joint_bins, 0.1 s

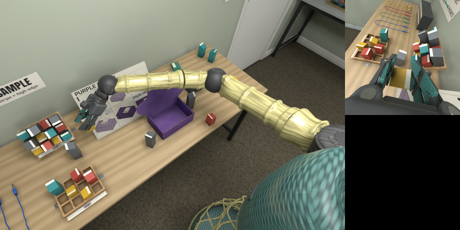R joints 74 20 106 74 90 54 -25, 935 135 234, 23 67 -71, 95 -32 0, 39. Torso joints 742. Base. Camera 332 303 1053, 31 -47 -83, -80 -60 4

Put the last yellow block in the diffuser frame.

128 123 125 128 124 125 134 68 127 128 128 128
